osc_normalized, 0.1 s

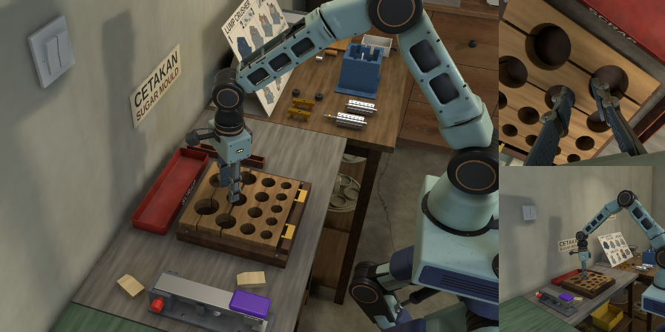R 540 45 50, 0 -1 -100, 74 -68 0, 31. Base. Camera 250 875 881, 21 -73 -65, -95 -30 3

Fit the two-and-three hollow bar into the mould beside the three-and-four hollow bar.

[0.000, 0.000, 0.000, 0.000, 0.000, 0.000, 0.70, 0.000, 0.000, 0.000]
